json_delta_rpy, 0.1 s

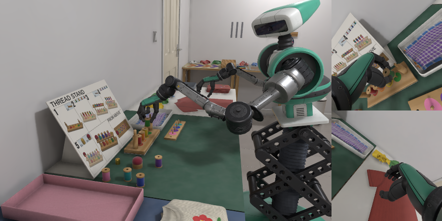R 451 -293 113, 27 -1 -96, 96 -5 27, 47, tips 14 16 124, 21 78 125, 4 78 125, -13 78 122, -28 80 110. L 667 197 89, 10 4 -99, -99 5 -10, 17, tips 16 -31 124, 23 -62 125, 6 -64 125, -10 -43 56, -22 -42 51. Base. Camera 331 1307 496, 21 -93 -30, -97 -22 1

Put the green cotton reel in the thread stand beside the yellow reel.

{"left": {"position": {"x": -0.1, "y": -0.5, "z": -1.6}, "grip": 0.03}}
